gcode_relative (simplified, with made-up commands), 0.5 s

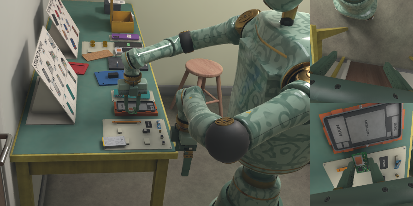R 463 -272 54, -5 2 -100, -100 -6 5, 33. L 335 126 118, 0 1 -100, 0 100 1, 110. Base. Camera 581 1031 859, -14 -85 -51, -99 10 9

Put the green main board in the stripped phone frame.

T1 G91 G1 X21.9 Y-70.4 Z-11.6 A0.8 B0.9 C-1.0 S31.0
